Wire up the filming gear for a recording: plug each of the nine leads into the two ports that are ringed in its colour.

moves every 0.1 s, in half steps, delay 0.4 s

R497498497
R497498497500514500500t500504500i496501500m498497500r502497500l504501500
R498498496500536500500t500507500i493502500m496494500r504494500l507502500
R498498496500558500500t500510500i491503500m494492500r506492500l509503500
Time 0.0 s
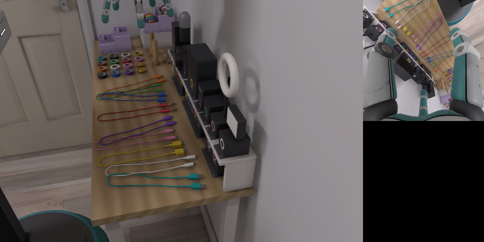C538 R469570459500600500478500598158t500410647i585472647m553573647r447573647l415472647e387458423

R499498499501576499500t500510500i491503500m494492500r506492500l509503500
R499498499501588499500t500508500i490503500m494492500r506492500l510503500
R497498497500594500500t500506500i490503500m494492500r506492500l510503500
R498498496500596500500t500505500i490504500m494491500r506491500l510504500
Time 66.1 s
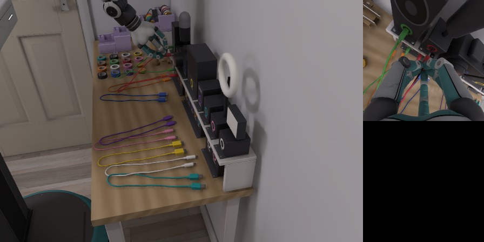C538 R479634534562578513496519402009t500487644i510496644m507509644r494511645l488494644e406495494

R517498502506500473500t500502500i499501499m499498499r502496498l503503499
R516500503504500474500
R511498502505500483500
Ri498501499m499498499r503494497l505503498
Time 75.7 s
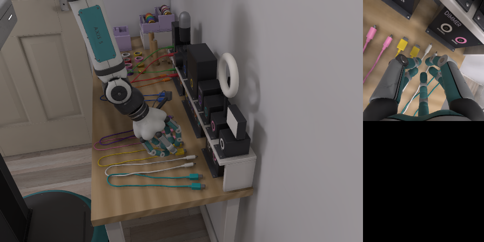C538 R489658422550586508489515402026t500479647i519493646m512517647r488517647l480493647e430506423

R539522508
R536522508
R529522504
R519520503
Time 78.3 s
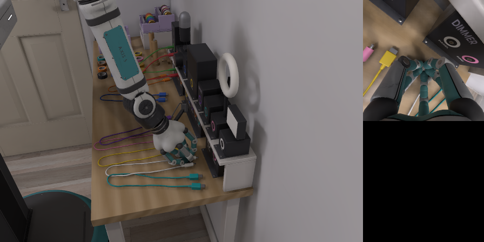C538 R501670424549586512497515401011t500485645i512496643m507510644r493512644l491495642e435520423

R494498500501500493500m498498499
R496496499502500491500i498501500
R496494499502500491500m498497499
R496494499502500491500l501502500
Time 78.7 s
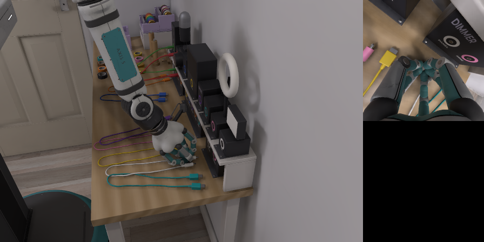C538 R501669424552584513498517401010t500485645i512496643m507510644r494511644l492495642e435521423

R496492499501500493500i498501499
R496490499501500496500t500503498r502495498
R500488500
R500484500
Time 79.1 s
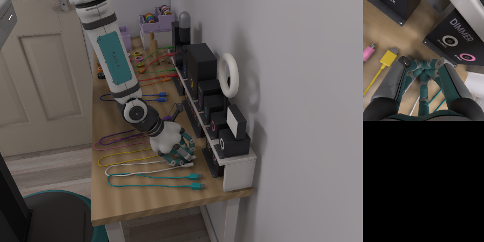C538 R501669424557581515499518402010t500486645i511496644m507509644r493512644l491495643e435521422

R497478500t500503499
R497476500
R499476499
R497486500i498501499l502503499
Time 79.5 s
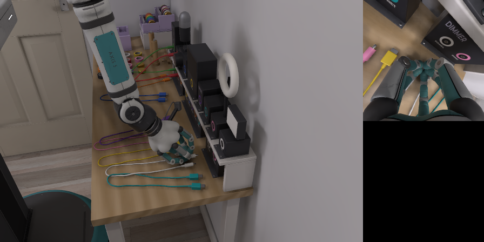C538 R501666423558580515499519402010t500486645i511496644m506509644r493511645l491495644e434519421

Rt500504498m498497498
Rl502502499
hold
R497498500
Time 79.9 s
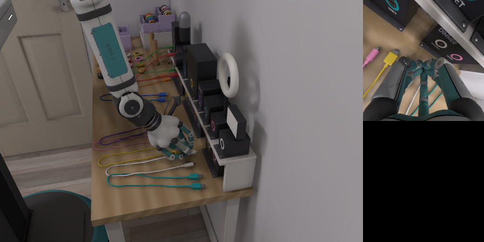C538 R500662423558580515499519402009t500486645i511496644m506509644r493511645l491496644e433515421

R489504501500502503500t500501500i501500501m500500501r500498500l498501501
R479510500499504507500
R470516500496506510500i500501500l499501500
R469518499496506510500t500499501i503500502m502503502r499500501l495499503
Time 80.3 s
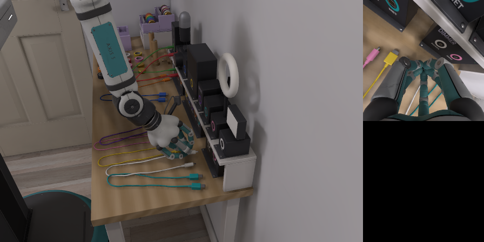C538 R500662423558580515500519402009t500486645i511496644m506508644r493511645l491496644e433515421

R476520500498506509500l494499503
R487518499499504507500t500497500i504499501m503504501r498503500l494498502
R496510499t500497500i504499501m503504500r498503500l496499501
Rl497499500
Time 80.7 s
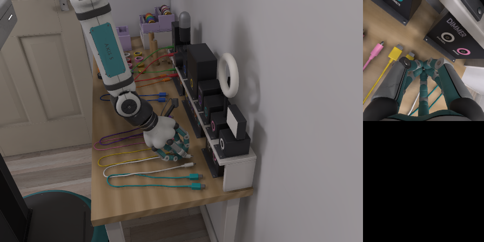C538 R495666423553584511494517402011t500486646i512496645m507510646r492511646l489496645e434516422

hold
Rt500498500i502499500r498502501l496499501
R496498499t500497500i503499500m502502500r497504501l494498501
R493494499l493498501
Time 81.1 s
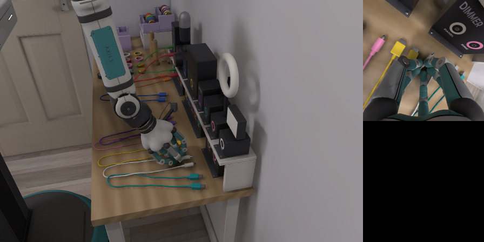C538 R493669423551585510492516402019t500482647i516495647m510514646r490514646l485495646e434517423

R487480499499500501500r497504501
R481466497
R468460493r500500499l501501500
R454464491500500503500r500499499
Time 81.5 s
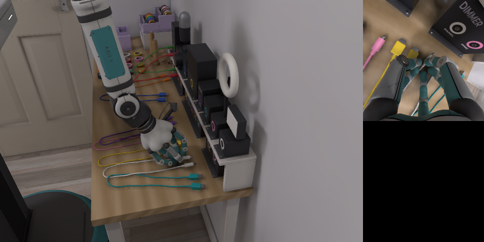C538 R493668423551585510492516402024t500480647i519494647m512516646r488516647l481493646e434516423

R454470491l503501500
R463478493
R479488497
hold
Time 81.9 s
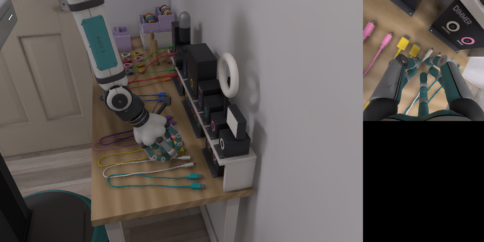C538 R486661422550586509492515402026t500479647i520494647m512517646r487517646l478493647e431508422

hold
hold
hold
R489482506501500499500
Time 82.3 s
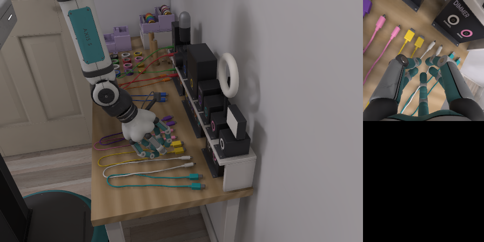C538 R481658421549586510492515402026t500479647i520494647m512517646r487517646l480494647e429504421

R479466514501498496500
R470454524501498493500
R468456536502498491500
R481490548502496489500
R499530555502496489500
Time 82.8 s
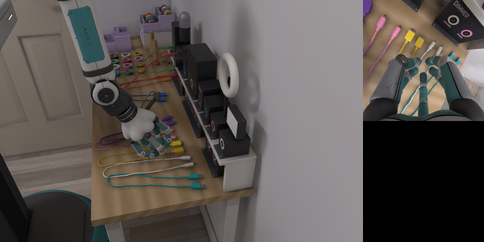C538 R481657421549586510492516402026t500479647i520494647m512517646r487517646l480494647e428503421

R508544548502496491500
R509536532
R504520514501498496500
hold
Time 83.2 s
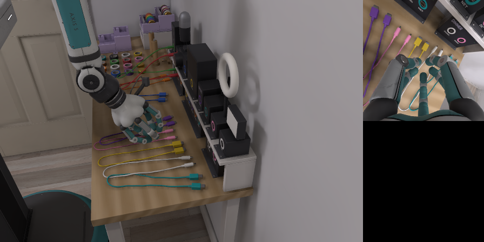C538 R475651431556582512496518402026t500479647i520494647m512517646r487517646l480494647e428500427

hold
hold
hold
R513506504
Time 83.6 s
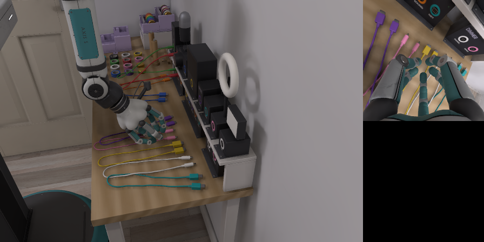C538 R477658437559580514498519402026t500479647i520494647m512517646r487517646l480494647e431506429

R530514508
R542520511
R543520509500502500500
R537524507
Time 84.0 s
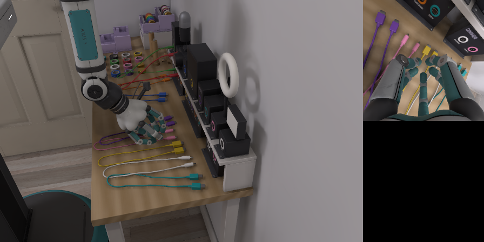C538 R478658437559580514498519402026t500479647i520494647m512517646r487517646l480494647e432507429

R530526506
R520524505
R511520502500500500500
R503514500
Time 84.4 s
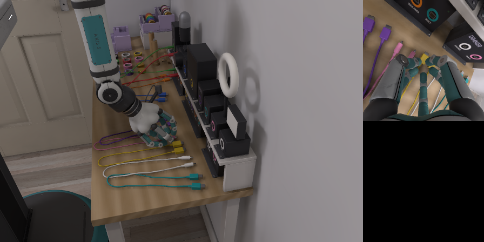C538 R488663439559580514497519402026t500479647i520494647m512517646r487517646l480494647e434513432

R499510499t500502500i498500500m499499500r501500500l502500499
R499506499t500502499i497501499m499499499r500499500l501501499
R497506500t500504498i493502497m496495497r501497499l505503498
R497506500t500505498i493503497m495494497r501496499l505503498
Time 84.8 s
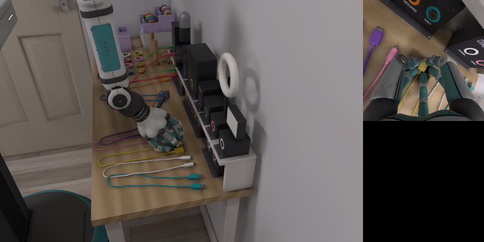C538 R491668440559580514498519402025t500479647i520494647m512517646r488517646l482493646e436518433

R496506499t500503499i496502498m497496498r499498500l503503499
R496504499t500502499i497501498m498498499r499498500l502502499
R496504499t500502499i498501499m498498499r499498500
R496504499
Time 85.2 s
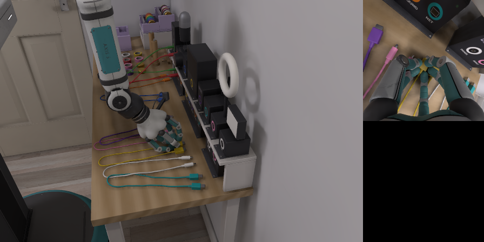C538 R491669440558580514497519402016t500483645i514495645m509513644r493513643l488494644e436519433

hold
Rl501503500
hold
hold
Ri499500500
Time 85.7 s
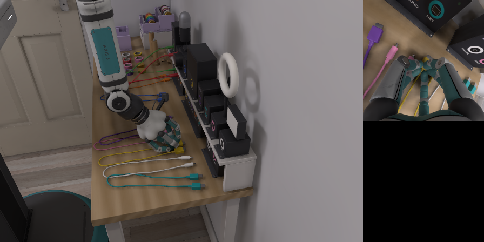C538 R490670440559580514498519402013t500485644i511496643m510511644r494512643l490494644e437519433

hold
Rl501503499
R496504499502500491500
R494502497505500480500
R494500497506500476500
R494498497506500476500m497498499
R496498499503500484500
R497496500t500501500i501500500m499500500r497500501l500502500
R497492500i500501500m498499499r498499501l501502500
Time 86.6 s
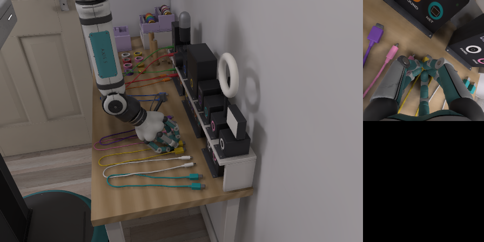C538 R490669439566574515499521402012t500485644i511496643m509511644r495511642l490494643e437523431

R499486499i499501499r499498500l502502499
R499480499t500502500m498498499
R499476499
R497474500t500502499m499498499
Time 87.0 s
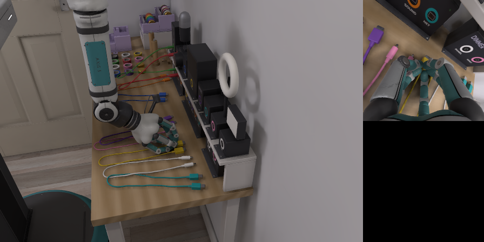C538 R490669440572567516501523403012t500485644i511496643m508511644r494512643l489495644e437525430

R500476500t500502499i498501500m498498499r501497499l503502499
R500484500
R497494500
Rm499497498l503502498
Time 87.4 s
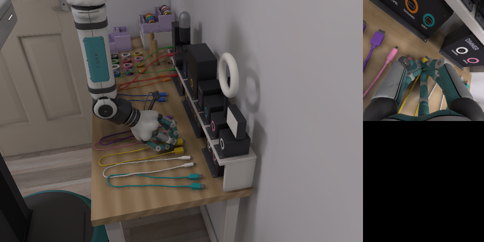C538 R490665439572567517501523403011t500486645i510497643m507510644r493512644l489495644e437522430

Rt500502499
Rm499497499
hold
hold
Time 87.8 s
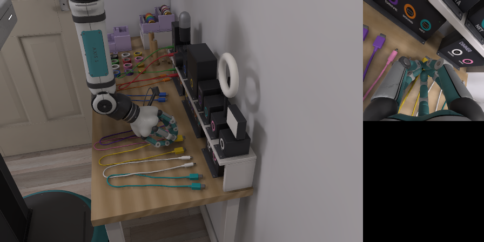C538 R489662440572567517501523403011t500487645i510497644m507510644r493512644l489495644e436518430

Ri498501499r501496498
hold
hold
hold
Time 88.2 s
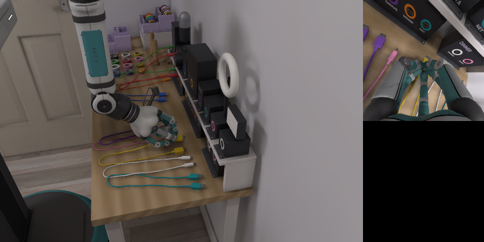C538 R489662440572567517501523403010t500487645i510497644m507510644r493512644l490496644e436518430

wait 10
R499498501500498500500
R496498513500492500500
R492496527500484500500
R487496542500474500500
R484496550500470500500
R483496560501468501500
R481494569501468501500
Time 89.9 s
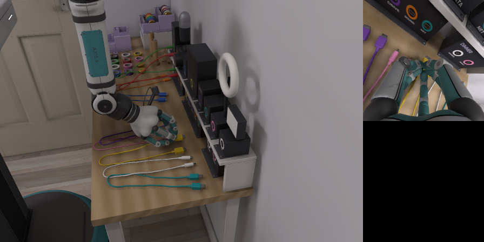C538 R489662442571567520505523403010t500487645i509497644m507510644r493512644l490496644e436518431

R478494575500474500500
R476496578500480500500
R477496579500486500500
R477494579
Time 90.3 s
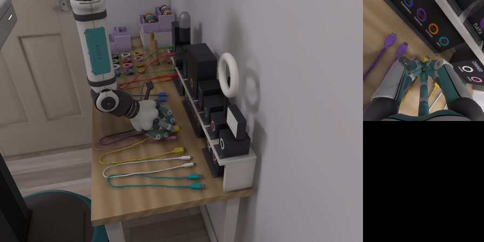C538 R486661454565568535527523407010t500487645i509497644m507510644r493512644l490496644e436517434

R476494581500502500500
R477494579500510500500
R479492580499518501500
R487488577500524500500
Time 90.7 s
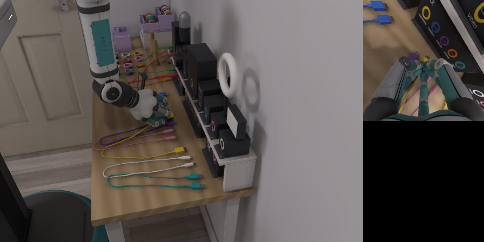C538 R481661472559568543539523411010t500487645i509497644m507510644r493512644l490496644e436516447

R509480559500526500500
R532474537500528500500
R544480520501528501500
R544492510501524501500
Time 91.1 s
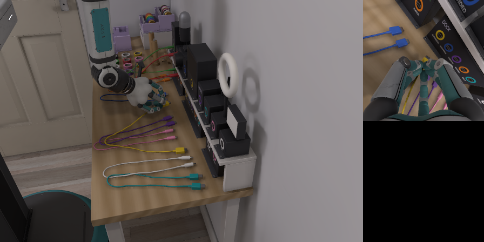C538 R477659490563569537530522407010t500487645i509497644m507510644r493512644l490496644e431514468

R536498505500514500500
R527500503
R513500501
hold
